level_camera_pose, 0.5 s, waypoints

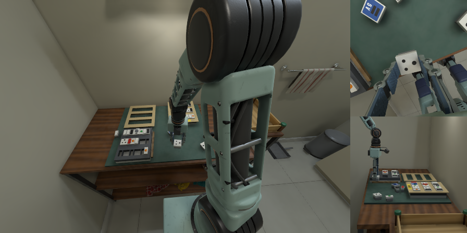R 15 582 385, 1 100 0, 100 -1 -9, 44. Base. Camera 709, 0 70 71, 100 0 0
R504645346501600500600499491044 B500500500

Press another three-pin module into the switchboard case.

R480645351500600500578500563033
